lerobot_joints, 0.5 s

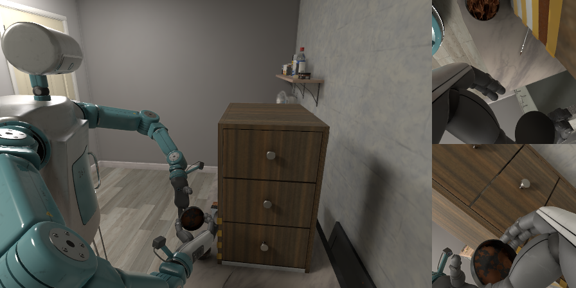R joints 77 65 -122 102 -120 -47 -83, 435 -179 249, -2 100 6, 100 2 -4, 64, tips 15 8 124, 21 87 125, 4 87 125. L joints 84 27 -108 96 138 -20 118, 437 -91 237, 3 -99 12, 15 13 98, 93, tips 15 7 124, 21 -101 125, 4 -101 125. Torso joints 320. Camera 333 -783 667, 26 92 -30, 96 -27 0
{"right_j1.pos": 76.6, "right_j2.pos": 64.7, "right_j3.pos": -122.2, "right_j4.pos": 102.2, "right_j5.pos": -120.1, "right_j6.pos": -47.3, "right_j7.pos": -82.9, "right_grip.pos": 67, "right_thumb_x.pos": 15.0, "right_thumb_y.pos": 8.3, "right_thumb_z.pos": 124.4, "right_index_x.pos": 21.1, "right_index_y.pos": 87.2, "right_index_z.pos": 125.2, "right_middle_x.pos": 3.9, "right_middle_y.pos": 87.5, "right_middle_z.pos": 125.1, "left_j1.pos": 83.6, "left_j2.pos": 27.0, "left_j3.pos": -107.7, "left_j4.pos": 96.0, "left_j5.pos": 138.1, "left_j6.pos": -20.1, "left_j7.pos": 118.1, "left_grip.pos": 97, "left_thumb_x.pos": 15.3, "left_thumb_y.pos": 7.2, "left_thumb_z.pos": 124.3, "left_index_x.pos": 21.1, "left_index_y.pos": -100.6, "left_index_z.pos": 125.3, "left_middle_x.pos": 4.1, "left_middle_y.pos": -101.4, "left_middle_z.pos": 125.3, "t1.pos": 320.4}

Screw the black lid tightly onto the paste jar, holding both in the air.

{"right_j1.pos": 76.6, "right_j2.pos": 64.7, "right_j3.pos": -122.2, "right_j4.pos": 102.3, "right_j5.pos": -120.1, "right_j6.pos": -47.1, "right_j7.pos": -83.0, "right_grip.pos": 51, "right_thumb_x.pos": 16.1, "right_thumb_y.pos": 32.6, "right_thumb_z.pos": 121.3, "right_index_x.pos": 20.3, "right_index_y.pos": 70.9, "right_index_z.pos": 124.3, "right_middle_x.pos": 4.2, "right_middle_y.pos": 79.2, "right_middle_z.pos": 124.2, "left_j1.pos": 85.4, "left_j2.pos": 18.3, "left_j3.pos": -108.3, "left_j4.pos": 90.7, "left_j5.pos": 138.0, "left_j6.pos": -19.4, "left_j7.pos": 122.4, "left_grip.pos": 97, "left_thumb_x.pos": 15.2, "left_thumb_y.pos": 8.0, "left_thumb_z.pos": 124.1, "left_index_x.pos": 21.2, "left_index_y.pos": -100.6, "left_index_z.pos": 125.2, "left_middle_x.pos": 4.1, "left_middle_y.pos": -101.2, "left_middle_z.pos": 125.3, "t1.pos": 320.4}
